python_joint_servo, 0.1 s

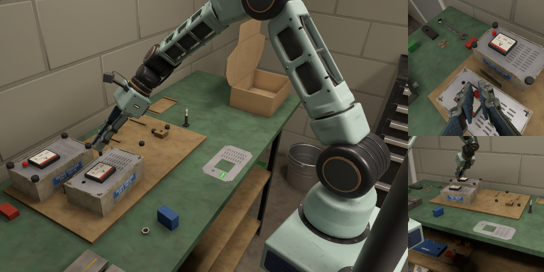R joints 2 36 8 95 50 42 78, 621 201 176, 23 60 -76, 93 -36 0, 12. Torso joints 398. Base. Camera -85 584 691, 55 -64 -53, -74 -67 5
arm.servo_j([0.039, 0.634, 0.139, 1.654, 0.878, 0.740, 1.370])
arm.gripper.move(0.012)
torso.move(0.398)
base.move(0.000, 0.000, 0.000)

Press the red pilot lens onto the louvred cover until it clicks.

arm.servo_j([0.033, 0.691, 0.159, 1.580, 0.825, 0.831, 1.306])
arm.gripper.move(0.000)
